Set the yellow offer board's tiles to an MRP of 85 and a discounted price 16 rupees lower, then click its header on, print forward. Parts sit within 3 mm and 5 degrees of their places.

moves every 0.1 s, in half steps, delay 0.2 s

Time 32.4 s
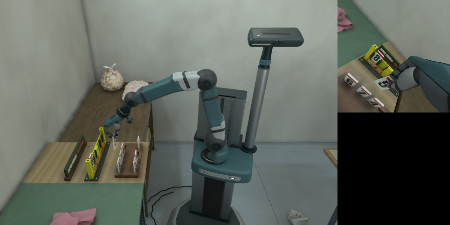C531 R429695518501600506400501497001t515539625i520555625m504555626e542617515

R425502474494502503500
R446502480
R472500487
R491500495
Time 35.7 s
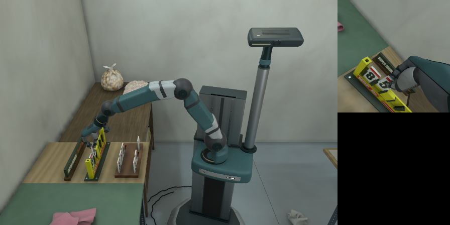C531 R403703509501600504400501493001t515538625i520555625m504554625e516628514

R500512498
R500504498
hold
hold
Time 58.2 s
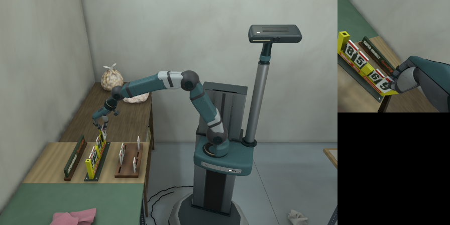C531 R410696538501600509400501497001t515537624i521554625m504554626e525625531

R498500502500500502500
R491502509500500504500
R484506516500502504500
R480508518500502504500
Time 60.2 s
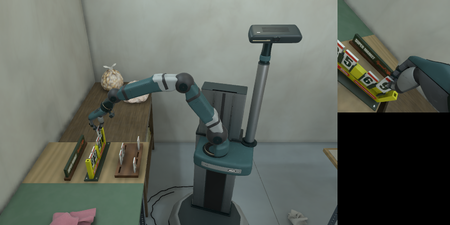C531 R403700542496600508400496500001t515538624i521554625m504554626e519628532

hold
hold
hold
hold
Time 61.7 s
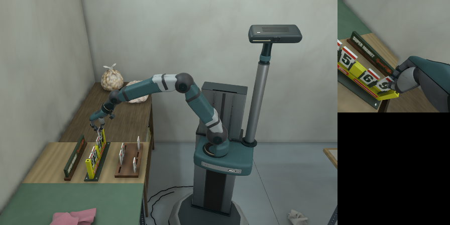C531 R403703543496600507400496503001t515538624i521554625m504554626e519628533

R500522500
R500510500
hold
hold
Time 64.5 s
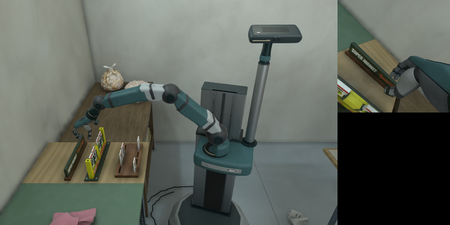C531 R386706531499600503400499500032t515523625i521570625m504570625e501643529

R463530470498498500500
R480516484498500500500
hold
hold
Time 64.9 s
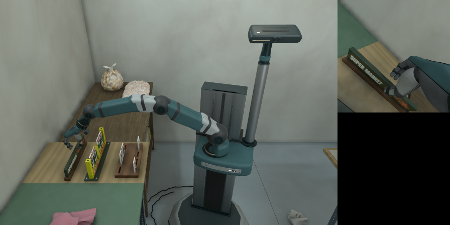C531 R374716521500600501400500498032t515523625i521570625m504570625e491657527

hold
hold
hold
R500498498
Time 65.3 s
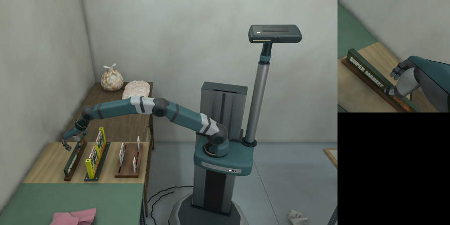C531 R373717521500600500400500498032t515523625i521570625m504570625e490658526

hold
hold
hold
R500516500
R500532500
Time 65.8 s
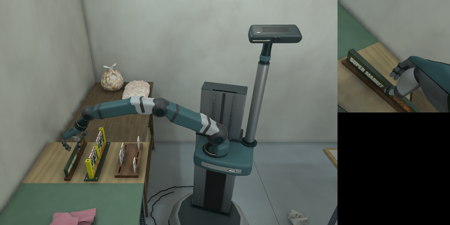C531 R373716520500600500400500498032t515523625i521570625m504570625e490658526

R500536500
R500528500
R500516500
hold
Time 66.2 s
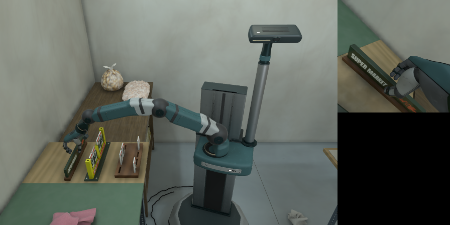C531 R373722520500600500400500498032t515523625i521570625m504570625e489659526

hold
hold
Rt501512500i500492501m500491501
hold
Ri500491500m500490500
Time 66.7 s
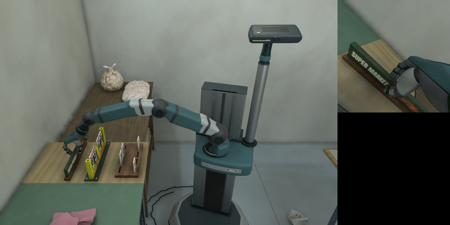C531 R373723520500600500400500498032t515523625i521570625m504570625e489659526

Ri500493499m500494499
hold
Rt500503499m500497499
Rt500505498i500496499m500496499
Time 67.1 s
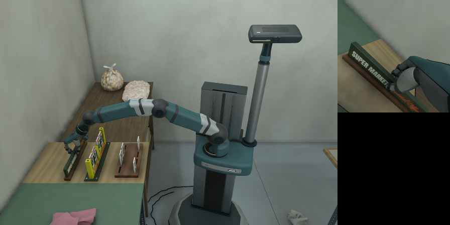C531 R373723520500600500400500498012t516534625i521562626m504561626e489659526

Rt500508498i500495499m500495500
Rt500509497i500494498m500495499
Rt500511497i500494498m500495499
Rt500513496m500496498
hold
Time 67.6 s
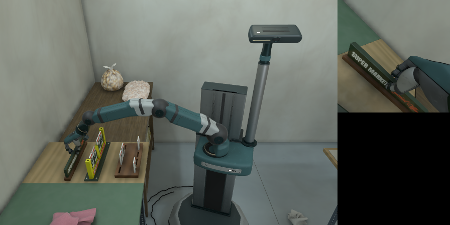C531 R372723520500600500400500498010t516533625i521558626m504558626e489659526

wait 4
R500486500
R502470500
R512448501
R526430499
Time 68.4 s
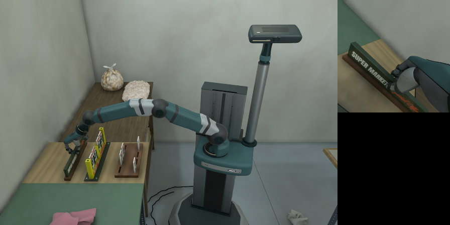C531 R372723520500600500400500498009t516534625i522558626m504558626e489659526

R544416499
R558410500
R564408499
R566412499500500498500
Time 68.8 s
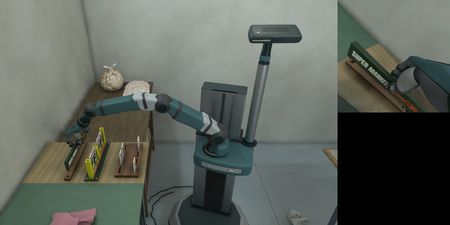C531 R377710520500600500400500498009t516534625i522559626m504558626e495650526

R574438498
R580468500
R568490499
R548500499
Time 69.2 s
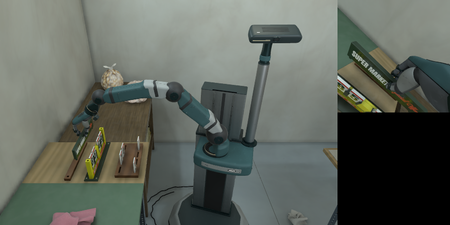C531 R391693520500600500400500498009t516534625i522559626m504558626e509635526

R524504499
hold
hold
hold
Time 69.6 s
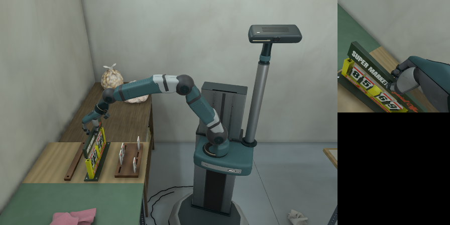C531 R402692520500600500400500498009t516534625i522559626m504558626e519628527

hold
R502500500500500502500
R502502500500500504500
R502502500500500504500
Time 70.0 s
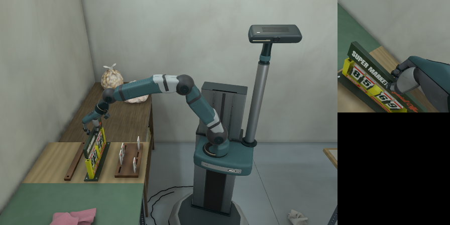C531 R402692520500600500400500498009t516534625i522559626m504558626e519628527

R502502500500500504500
R500506500
R500510500
R500512500
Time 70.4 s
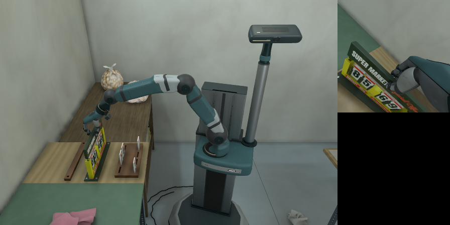C531 R403693520498600500400498498009t516534625i522559626m504558626e520627527

R500512500
R500510500
R500510500
hold
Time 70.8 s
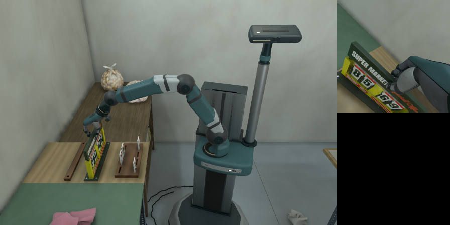C531 R403695520497600500400497498009t516534625i522559626m504558626e520628527

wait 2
Rt500513496i499491497m500495498
Rt502526489i498483493m501490495
Rt504536482i498476489m501487493
hold
R500504498t504535483
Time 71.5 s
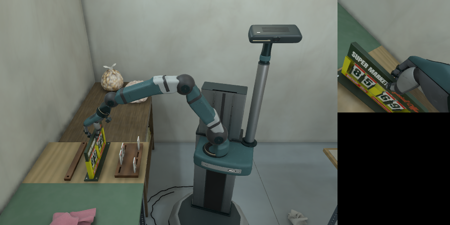C531 R403697520497600500400497498009t516534625i521558626m504558626e520628527

R500510500
R500514500
R500518500
R500522500
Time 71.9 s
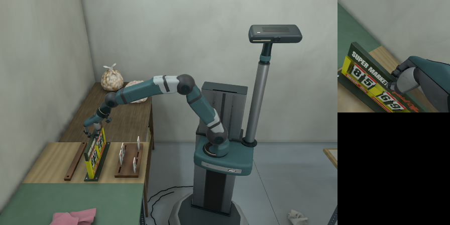C531 R403697520497600500400497498007t516535624i520558625m504558625e520628526

R500524500
R500520500
R500508500
R500500500
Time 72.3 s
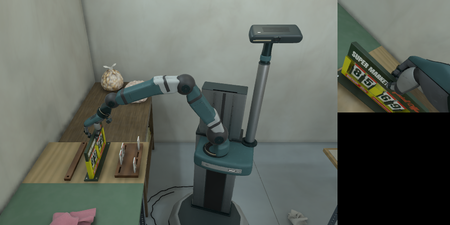C531 R403697520496600500400496498007t516535624i520558625m504557625e520628526

R500494500
R500492500
hold
hold
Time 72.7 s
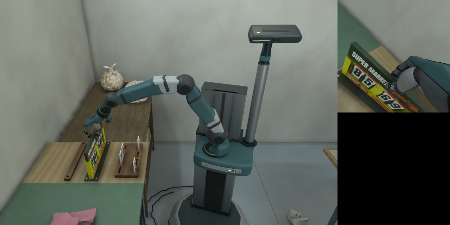C531 R403697520497600500400497498007t516535624i520558625m504558625e520628526

R500496500t502519493i500488495m500493497
R500498500t500501500i500499500m500499500
Rt500498500i500502500m500502500
Rt500496500i499504500m500504500
R500496500t500491499i500510499m500510499
R500492500t500484499i500516500m500516500
R500482500t500488500i501513500m500512500
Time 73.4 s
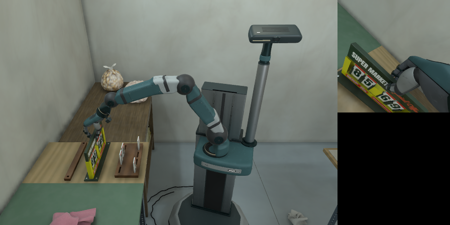C531 R403697520497600500400497498014t516531625i520561625m504561625e520628526

R502468500t500494500i500507500
R512452501i500501500
R528444501
R554450500
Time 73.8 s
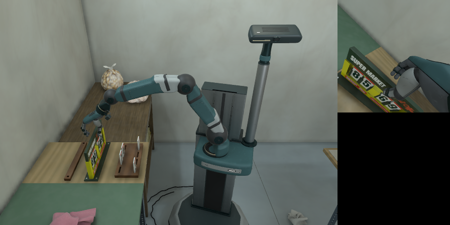C531 R403692520497600500400497498040t515519624i521575625m504574625e520627527

R578468498
R592476498500498500500
R590480498
R576484498
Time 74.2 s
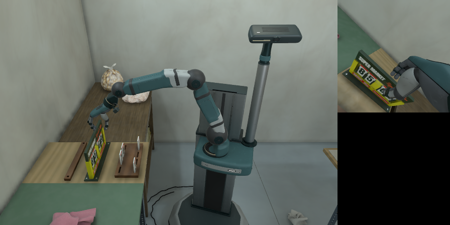C531 R415683520496600500400496498040t515519624i521574625m504574625e531622527

R554488498
R528494499
R510498501
hold
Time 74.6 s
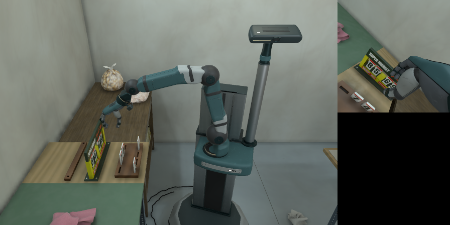C531 R430679519496600500400496497040t515519624i521574625m504574625e547617527

hold
hold
hold
hold
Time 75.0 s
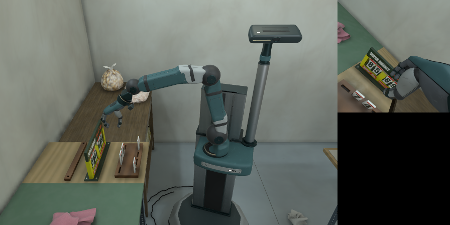C531 R430679520497600500400497497040t515519624i521574625m504574625e548617527

hold
hold
hold
hold
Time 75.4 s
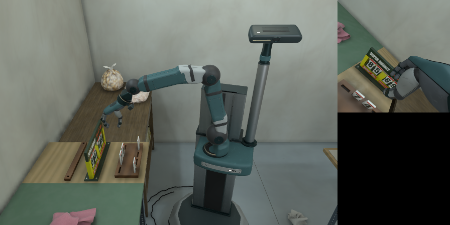C531 R430679520497600500400497497040t515519624i521574625m504574625e548617527

hold
hold
hold
hold
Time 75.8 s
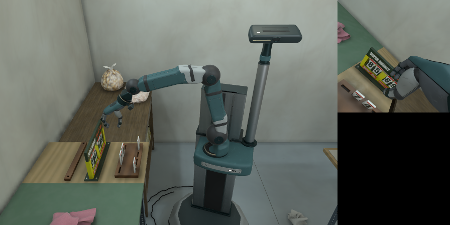C531 R430679520497600500400497497040t515519624i521574625m504574625e548617527

done
